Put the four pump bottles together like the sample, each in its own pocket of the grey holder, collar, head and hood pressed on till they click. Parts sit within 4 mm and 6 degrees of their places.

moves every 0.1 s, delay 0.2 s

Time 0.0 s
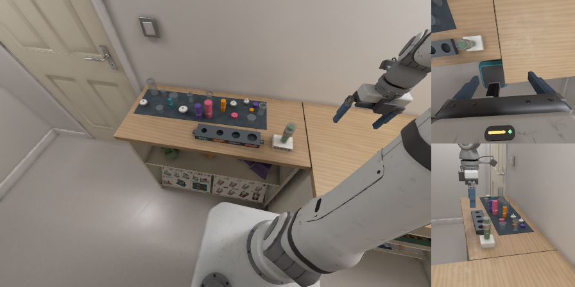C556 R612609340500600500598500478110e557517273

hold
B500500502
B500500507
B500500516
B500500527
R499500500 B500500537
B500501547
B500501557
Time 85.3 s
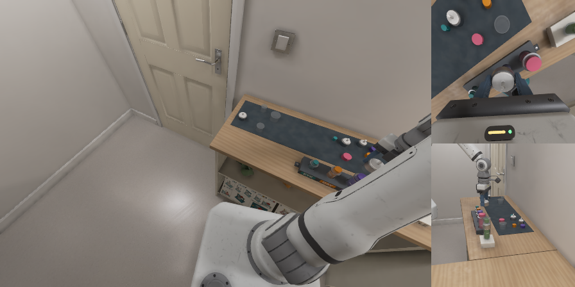C556 R644644317499600501551501414050e583526280

R517507481500505500500
R509511490500503500500
R504511496
R501508499
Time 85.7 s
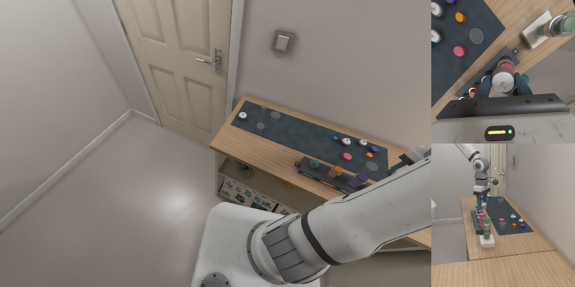C556 R655643305500600500541500409050e588528275

hold
hold
hold
R500506501498500504500
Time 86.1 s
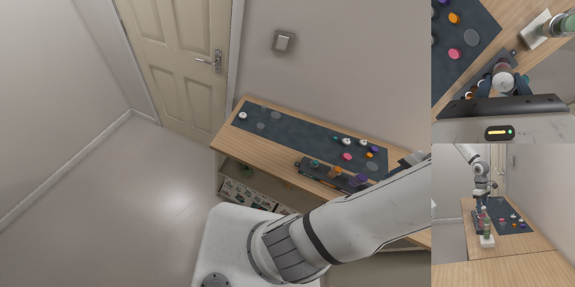C556 R656647304500600500540500408050e590529276

R501512501497500507500
R502513501496500509500
R501509500497500508500
R500506500
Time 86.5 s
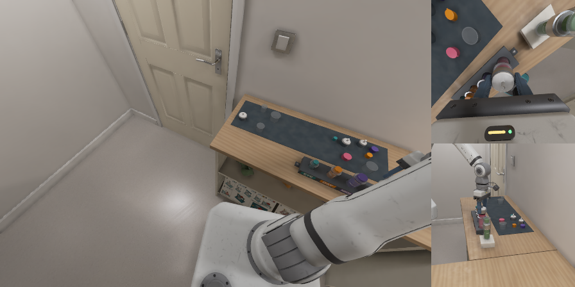C556 R656649304495600498540500408050e594531277

R500505500
R498503499
R497502499
R498502499
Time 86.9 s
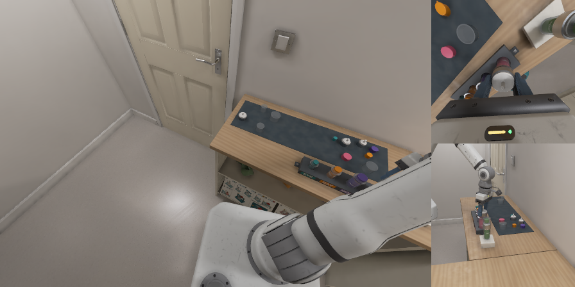C556 R656652304488599495540500408050e598535279

R499503499500500498500
R500503500502500496500
R500501500503500493500
R500500500503500493500
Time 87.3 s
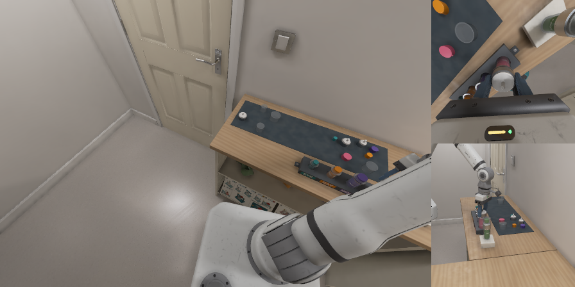C556 R655654304489599495540500408050e598534279

R500499500503500493500
hold
hold
hold
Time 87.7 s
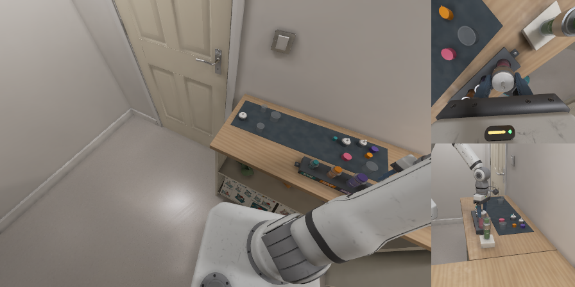C556 R655654304499600499540500408050e595532278

R501504500
R500509500
R500510500
R500512500
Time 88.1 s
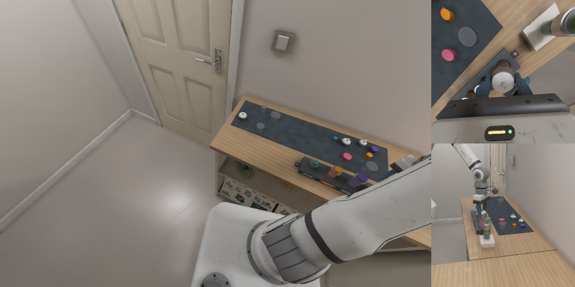C556 R656655304500600500540500408050e595532278

hold
hold
R500506500
R500501500
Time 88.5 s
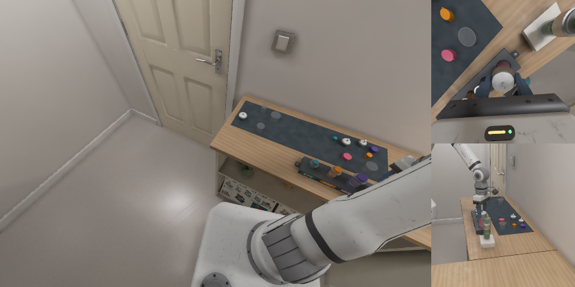C556 R656655304500600500540500408050e596532278

R500497500
R500493500
hold
hold
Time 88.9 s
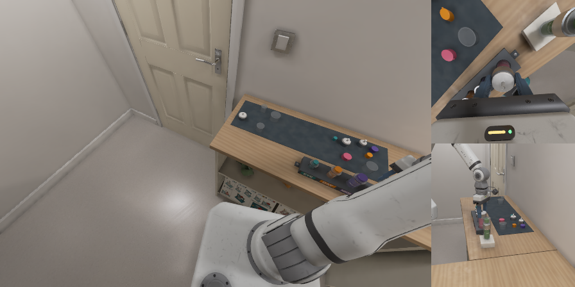C556 R655654304500600500540500408050e594532277

R500499500
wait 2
R500503500
R500506500500500500513
R500505500
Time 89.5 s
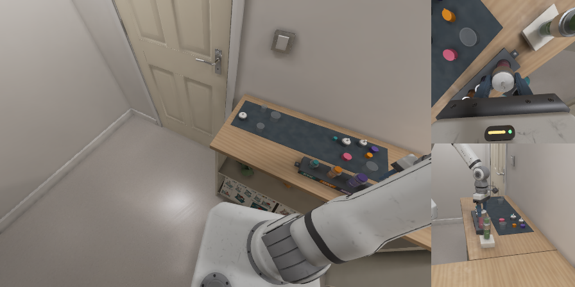C556 R656653304500600500540500408050e594531277

hold
hold
hold
hold
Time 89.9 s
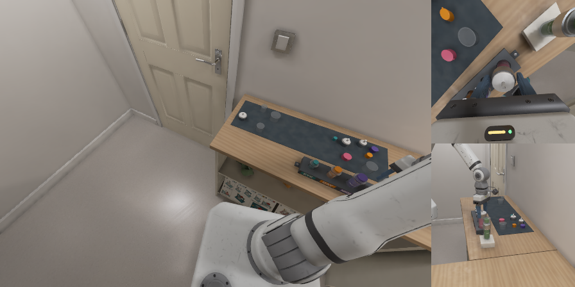C556 R656655304500600500540500408063e595532278

R500492499
R500482500
R500472502
R499468507500500500490
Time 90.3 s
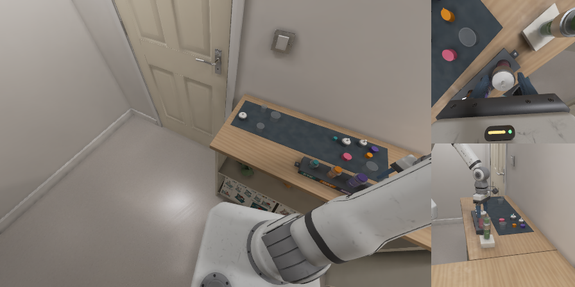C556 R656653304500600500540500408063e594532277

R500476524500501500500
R501489541500502500500
R501502552500502500500
R501509553500502500500
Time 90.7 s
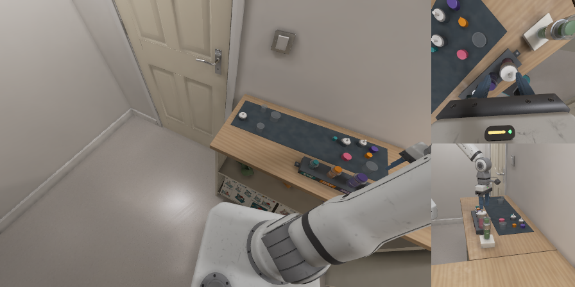C556 R656642311500600500539500408053e589528277

R500512552500503500500
R501513552
R501514552501502500500
R500515552501502500500
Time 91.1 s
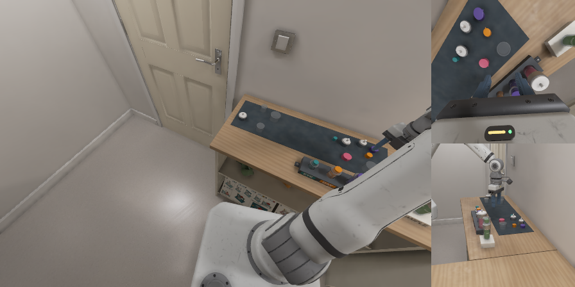C556 R656645333500600499535499407053e592534288

R500516551501503500500
R501518549
R501519542500502500500
R500520533
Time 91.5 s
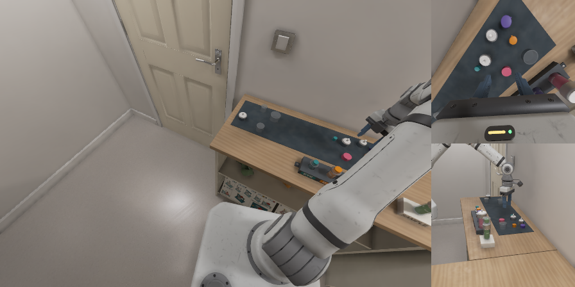C556 R656652354500600500532500405053e596544301

R500519521501501500500
R500517510
R500512503
R500508501
